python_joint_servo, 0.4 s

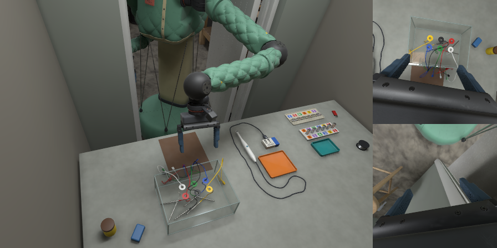R joints -34 4 -11 143 1 -100 1, 306 -158 674, 13 10 -99, -18 98 8, 110. L joints 73 59 -66 89 58 -87 -119, 903 561 1032, 36 26 -90, 59 -81 0, 110. Torso joints 672. Camera 1408 685 1678, -65 -23 -72, -39 92 6
right.servo_j([-0.591, 0.062, -0.193, 2.493, 0.024, -1.751, 0.018])
right.gripper.move(0.110)
left.servo_j([1.279, 1.038, -1.151, 1.546, 1.006, -1.510, -2.072])
left.gripper.move(0.110)
torso.move(0.672)

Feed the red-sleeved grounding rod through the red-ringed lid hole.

left.servo_j([1.280, 1.042, -1.148, 1.553, 1.013, -1.518, -2.072])
